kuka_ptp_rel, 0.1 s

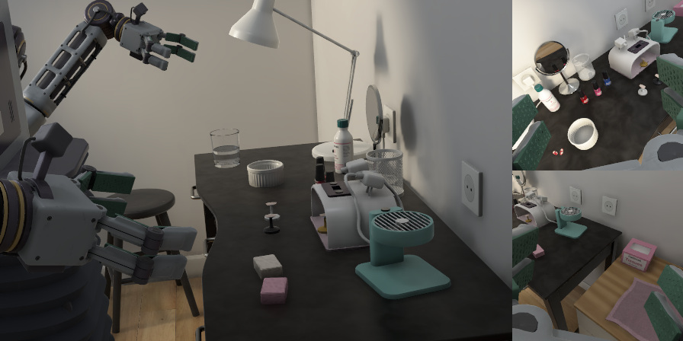R joints -23 20 65 133 -78 88 -28, 359 -461 295, 77 55 -32, 49 -84 -24, 112. L joints -23 38 68 117 -76 86 -41, 390 564 335, 79 -48 -39, -52 -86 1, 112. Torso joints 305. Camera 412 -1178 547, 7 96 -28, 99 -9 -7

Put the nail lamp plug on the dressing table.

R: PTP_REL {A1 -0.01, A2 0.06, A3 -0.03, A4 -0.01, A5 -0.03, A6 0.00, A7 0.03}
L: PTP_REL {A1 0.01, A2 0.10, A3 -0.01, A4 -0.04, A5 0.02, A6 0.02, A7 0.10}
